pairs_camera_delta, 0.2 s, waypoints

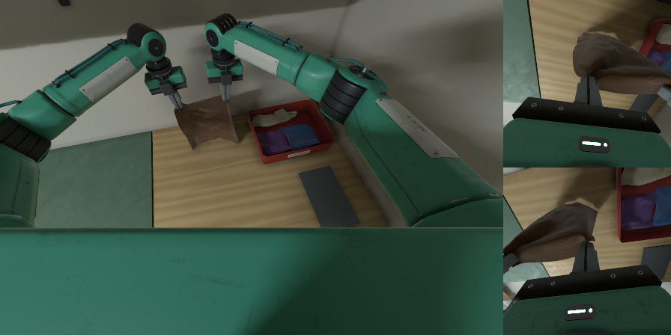R -93 -258 710, -7 50 86, 97 -18 18, 3. L -255 -220 690, 6 49 87, 97 -25 7, 2. Base. Head 0 60. Camera 816, 0 -50 -87

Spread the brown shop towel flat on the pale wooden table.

R: position x=+7 y=+28 z=-4 rotation rx=-0.1 ry=+0.0 rz=+0.0 grip=+1 | L: position x=+7 y=+28 z=-5 rotation rx=-0.1 ry=+0.1 rz=+0.1 grip=-1 | base forward=+0 left=+0 turn_left=+0.0 | head pan=+0.1 tilt=+0.0
